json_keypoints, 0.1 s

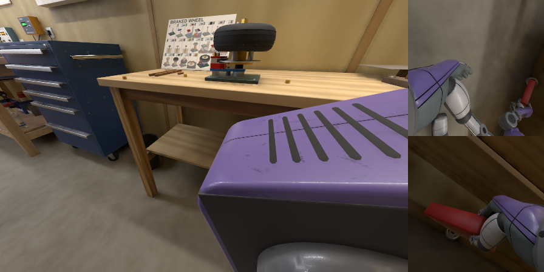R 164 -595 191, 0 -78 -63, 0 -63 78, 3, tips 14 33 122, 22 52 123, 5 49 121, -10 44 56. L 400 -128 248, -66 -75 0, -26 22 94, 96, tips 15 26 115, 22 -118 116, 4 -119 117, -12 -120 113. Base. Head -69 31. Camera 239 -84 910, 31 -79 -52, -93 -36 0
{"right": {"points": [163.9, -501.4, 265.8, 164.1, -587.8, 181.8, 164.1, -601.9, 199.4], "thumb": [13.8, 33.1, 122.4], "index": [21.8, 52.2, 123.1], "middle": [5.5, 49.1, 121.4], "ring": [-10.0, 43.7, 56.0]}, "left": {"points": [479.7, -37.4, 247.9, 385.5, -114.6, 302.1, 415.4, -140.5, 193.1], "thumb": [14.9, 25.5, 115.1], "index": [21.6, -118.4, 115.9], "middle": [3.7, -119.3, 117.0], "ring": [-12.3, -119.9, 113.5]}, "base": [0.0, 0.0, 0.000], "head": [-1.200, 0.549]}

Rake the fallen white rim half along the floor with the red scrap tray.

{"right": {"points": [160.0, -499.9, 263.8, 161.7, -589.2, 183.0, 160.4, -601.4, 198.9], "thumb": [18.3, 63.3, 109.3], "index": [20.8, 43.9, 120.1], "middle": [4.8, 33.5, 110.8]}, "left": {"points": [479.7, -37.4, 248.0, 385.5, -114.5, 302.2, 415.4, -140.5, 193.2], "thumb": [14.3, 26.6, 114.6], "index": [21.5, -118.3, 115.5]}, "base": [0.0, -0.2, 0.000]}
